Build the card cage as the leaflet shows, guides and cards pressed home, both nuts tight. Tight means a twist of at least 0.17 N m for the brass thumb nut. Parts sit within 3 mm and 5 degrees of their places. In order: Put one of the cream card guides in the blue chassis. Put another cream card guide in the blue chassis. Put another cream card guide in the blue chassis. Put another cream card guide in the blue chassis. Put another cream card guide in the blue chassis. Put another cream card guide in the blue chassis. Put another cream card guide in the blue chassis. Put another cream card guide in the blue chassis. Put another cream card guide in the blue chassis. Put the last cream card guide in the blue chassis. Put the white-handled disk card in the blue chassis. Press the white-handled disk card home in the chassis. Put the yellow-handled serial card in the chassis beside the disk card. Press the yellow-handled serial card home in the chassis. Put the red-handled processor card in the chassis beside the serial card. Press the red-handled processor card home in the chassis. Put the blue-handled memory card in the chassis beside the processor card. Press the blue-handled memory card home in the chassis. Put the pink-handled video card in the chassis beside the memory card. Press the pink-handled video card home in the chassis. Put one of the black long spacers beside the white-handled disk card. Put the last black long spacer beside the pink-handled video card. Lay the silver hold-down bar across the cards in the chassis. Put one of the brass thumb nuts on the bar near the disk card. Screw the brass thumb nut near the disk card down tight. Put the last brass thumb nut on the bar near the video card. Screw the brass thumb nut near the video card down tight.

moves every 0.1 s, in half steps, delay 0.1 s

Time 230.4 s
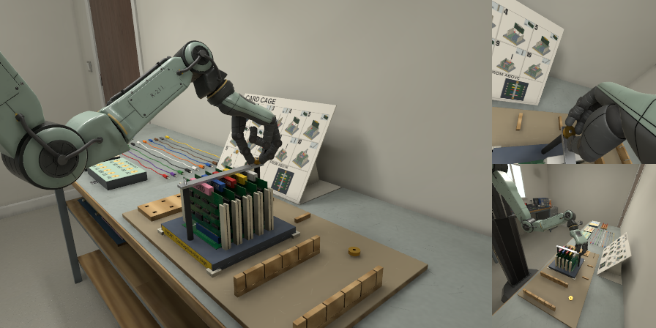C518 R503565461504600503600496505011t513542647i532574650m508571648r487552568e420538391

R503502510500530500500t518521492m499495498
R502504507500528500500t509526490i497486495m500490496
R504504505500518500500t509531487i496484494m500488495
Rt500527488i497485494m500485493
Rt494523489i499491496m500486493
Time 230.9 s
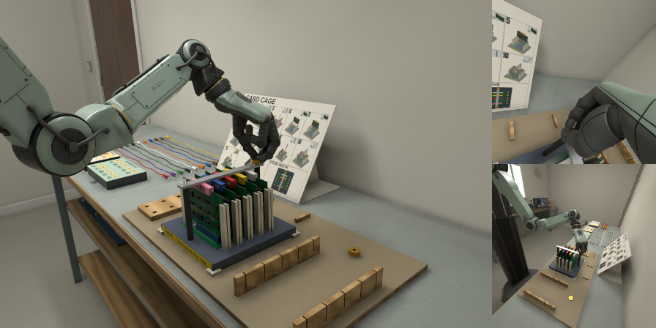C518 R504564462505600503599496483001t531550645i530567647m507573649r487552568e421536396

Rt494522490i499492497m500486494
R500508500t495520491i499493497m500487494
R500504500t493512495i499498499m500492496r500499502
R500498500t490495501i500506502m500500499r500499506
R500492500t489484503i501512503m501506501r500497511
R501490498499500502500t489481504i501513503m501507502
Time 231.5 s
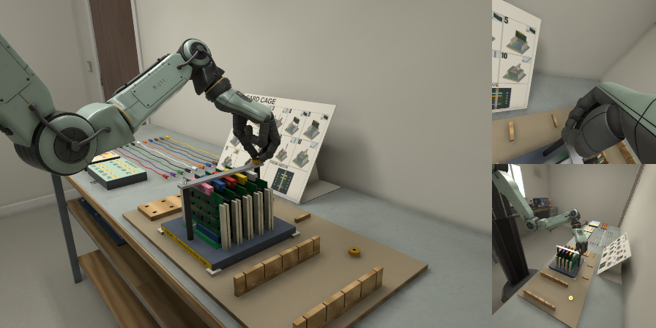C518 R504564463505600503598496483008t525546646i530572649m508574648r487550574e421536397

R499494494499504502500t492482502i501508501m500506501r500499506
R499498494500510500500t498494501i500502500m500502500
R500504497500512500500
R500508500500512500500t501502500
R500510500500508500500
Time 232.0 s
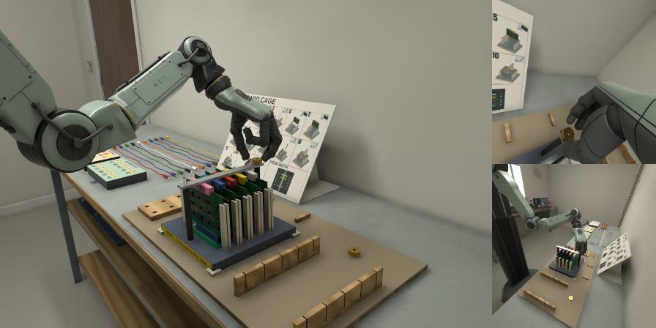C518 R504563461504600502597497476029t518531649i531580650m508580650r487549580e422535398

R500512500t501501500
R500510500
R498506499
hold
R500502500
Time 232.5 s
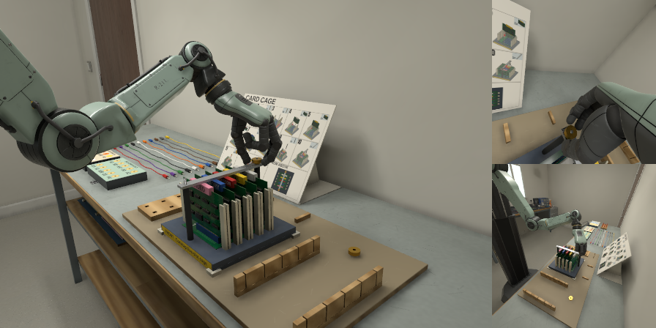C518 R503566461504600502596496474028t519533649i531579650m508580650r487549580e422535398

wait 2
Rt500502500i500499500m500499500
Rt500505500i500496500m500495500
Rt500505500i500496500
Rt500505500i500495500m500495500
Rt500500499i500495500m500495500
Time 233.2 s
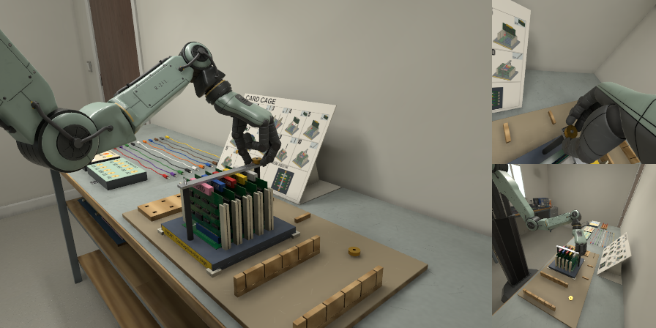C518 R504566461504600502596496474020t519536649i531576650m508576650r487549580e422535398

Rt501509498i499497499m500497499r500500499
Rt503527490i498488496m499489495r500500497
Rt505543480i497481492m498482490r500500496
R500498500500504500500t506544478i497479491m499481490
R502498501500518500500t506542480r500500497
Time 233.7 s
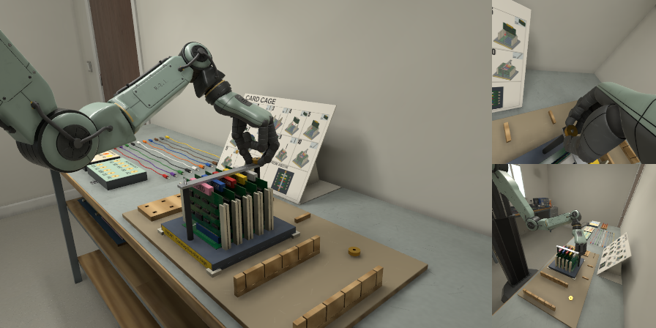C518 R503566461504600502596497472012t520541648i531574650m507569647r487549576e422535398

R503498502500534500500i496478491m500486494r500500497
R504498505500542500500t505538483i495479492m499487495r500500497
R504498505500544500500t507534486i496483494m499489496r500501497
R503498502498544499500t510528489i496486495m500491496r500501497
R503500502500540500500t512522492i497488496m500492496r500501497
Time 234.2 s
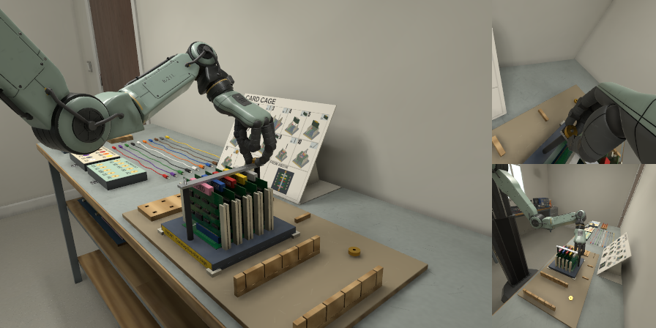C518 R503566462505600501582497443010t512543647i532573649m508571649r487549572e425530405

R503498502500526500500t514518495i497491497m500494497r500501497
Rt515515496i498492497m499495498r500501497
Rt515511498i498494498m499496499
Rt515513497i498493498r500501499
R501500498500504500500t511520494i497490497m500493497
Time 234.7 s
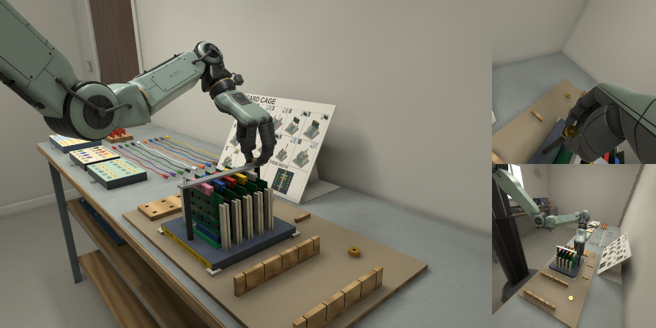C518 R504566462505600500572496431014t520540648i531573649m507572649r487551567e428526410

R501500498500512500500t506524492i497488496m500490496
R503500500500520500500t506524491
R503500500500526500500
R501500498500526500500i498489496
R501500498500516500500t508523492m500490495
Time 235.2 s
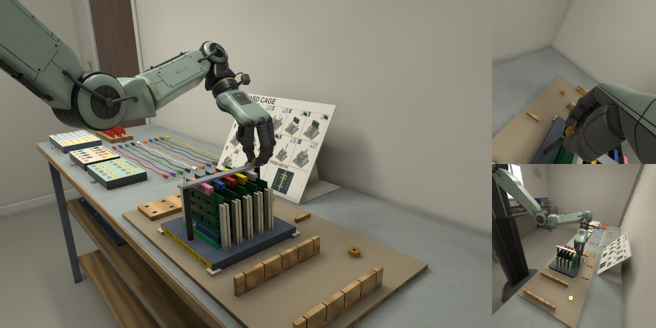C518 R504566462505600499560496420013t517540648i531572649m507573650r487551567e431521414

hold
hold
R501500498500510500500t510524491i497489496m500488495
R501500498500516500500
R501500498500512500500t511525491i497488496
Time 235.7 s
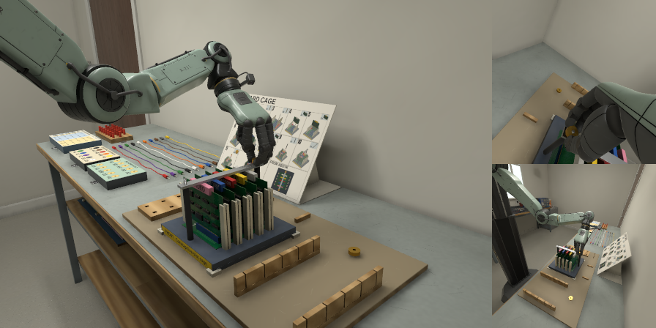C518 R504566462505600499555496416014t517540648i531572649m508574649r487551567e432520416

Rt512526490
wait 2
Rt507513497i499494498m499493498
Rt500500501i500499500m500499500
Rt500499500i500501500m500501500
hold
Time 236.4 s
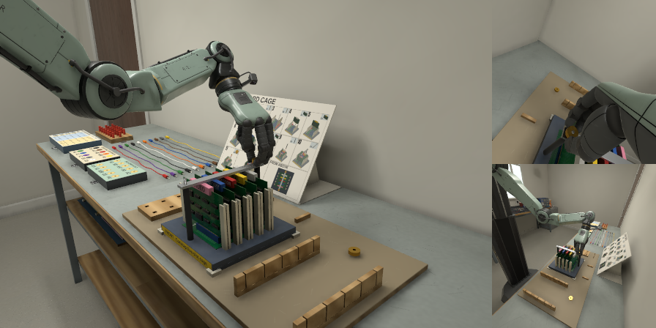C518 R504566462505600499552496415016t515538649i531572650m508574650r487551567e433518416

Rt501500499i500501500m500501500
Ri500501500m500501500
Rt501497500i500504500m500504500
Ri499505500
Rt501497500i500503500m500502500
Rt502498500i500501500r500498504
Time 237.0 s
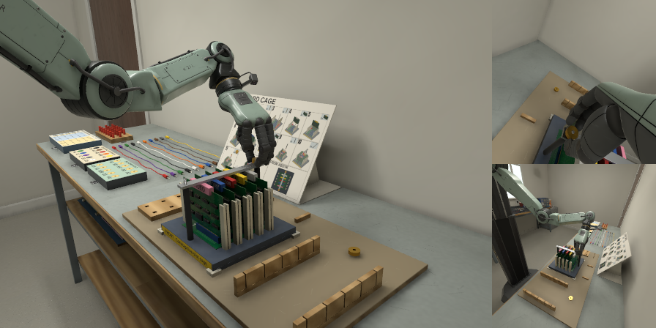C518 R504566462505600499551496414024t516535648i531578650m508578650r487551567e433518417

R498500499500484500500t502499500r500497507
R498500499500458500500t502500500r500498509
R497500498500442500500t502500500r500499507
R498500496500438500500r500500505
R500500497500436500500
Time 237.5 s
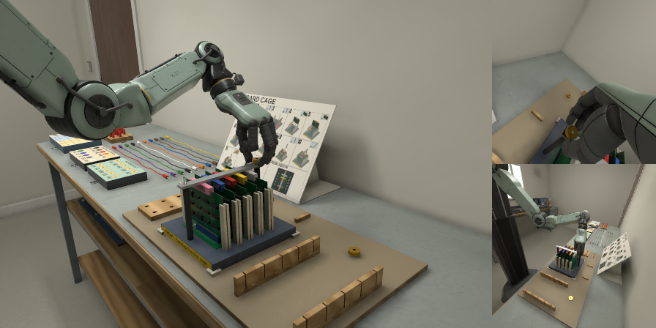C518 R504566462504600500580497441026t519533648i531578650m508578650r487548578e426528407

R501500498501436498500
R500502500501452498500r500500501
R498502499500478500500
hold
hold
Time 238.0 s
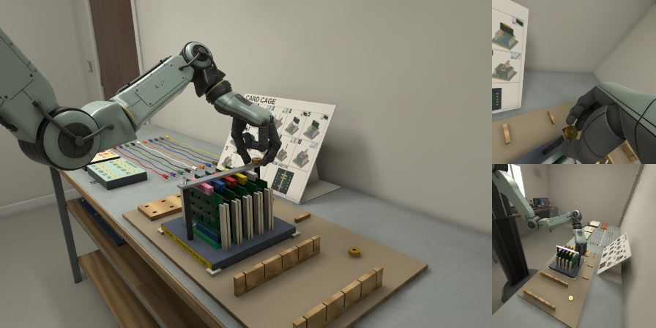C518 R504566462504600502596496472026t519533648i531578650m508578650r487548580e422535399

R500500500
hold
Rt500502500i500497500m500497500
Rt500504500i500495500m500495500
hold
Rt500503500i500495500m500495500
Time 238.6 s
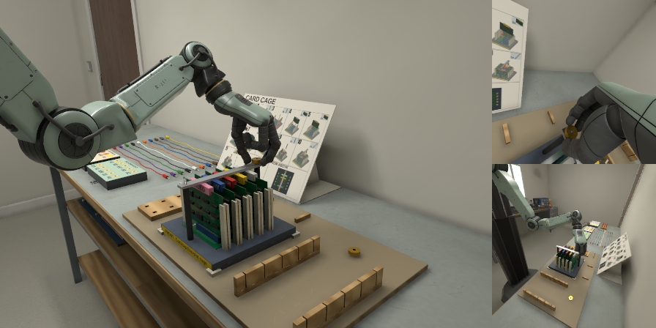C518 R504566462504600502596496471020t519536648i531575650m508575650r487548580e422535399

Rt500499500i499499500m500499500
Rt502517495i498492497m499492496r500500498
Rt504535486i497483493m499484492r500500496
Rt506546477i496477490m499478488
R500500500500508500500r500500496
R502500501500524500500t507545478i496476490m497477489r500500497
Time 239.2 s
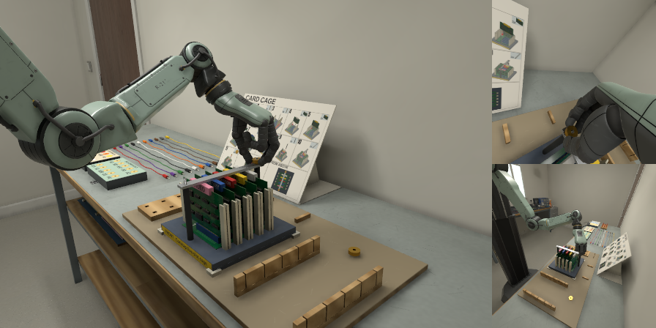C518 R504566461504600502596496471014t519539648i530573649m511573649r487549576e422534399

R500500503500536500500t507545477r500500497
R502500501500540500500t508544478r500501497
R501500498500532500500t507537483i498477491m506489495r500501497
Rt507536484i498479492r500501497
Rt507534485i498481492m505488494r500501497
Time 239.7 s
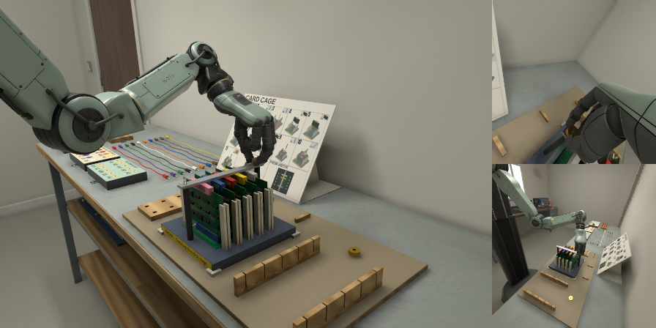C518 R504566462505600501584496446010t517541647i530572649m502568648r487549571e425530406

R503500500t506531487i497483494m501488494
Rt504528489i496485494m500490495r500501498
R504500501500506500500t504524491i496487495m501492496r500502499
R504500501500516500500t503522492
R504500501500522500500t504522492
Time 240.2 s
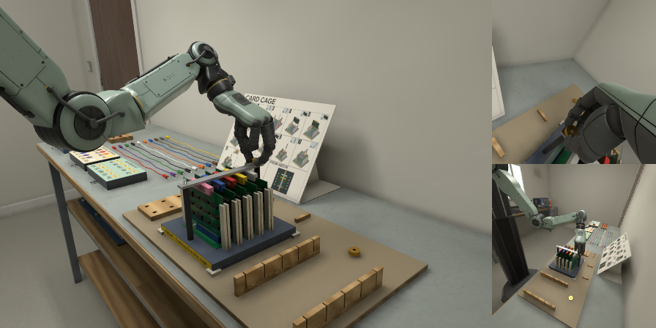C518 R503566462505600500581496441012t518540647i532572650m507570649r487552568e426528407

R503500502500524500500t505525491i496485495m500491496
R502500501500518500500t506528489i496485494m499489495
R502500501500508500500t507530487i496483493m499488494
Rt508530488m500487494
Rt509532487i496483493
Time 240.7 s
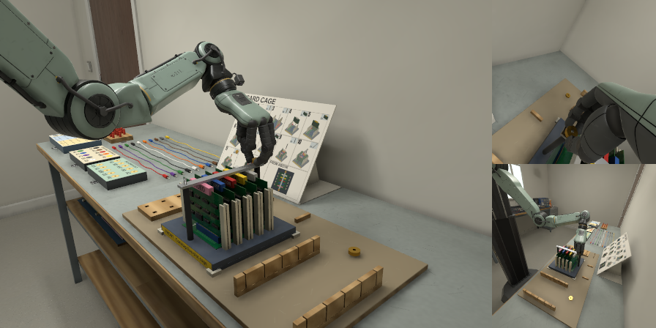C518 R504566462505600499572496430012t516540647i531572649m507571649r487552568e428525410

Rt510533485i496482492m500486493
R503500500500506500500t510533486i496482493
R503500500500518500500
R503500500500524500500m500486494
R501500498500526500500
R500500500500520500500t512531487i497484493
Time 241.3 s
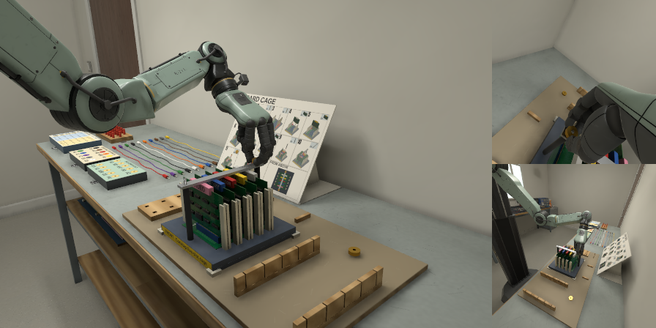C518 R504566462505600499562496422011t514541647i531571649m507571649r487552568e431521414

Rt513530488m500486494
Rt514528489i496485494
Ri496486495m499487494
Rt514527490
Rt515526490
R501500498i496486494
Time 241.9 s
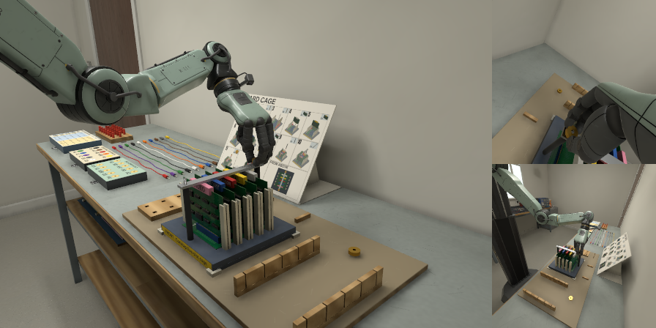C518 R504566462505600498558496418012t516540647i532570649m507572649r487552568e431520415

Rm500488494
Rt514526490
Rt514527489m500487494
Rt514529488i495485494m500486494
Rt514531487i495484493
Rm500485493
Rt515532487
hold
R500500497500508500500
R501500498500520500500
R503500500500524500500
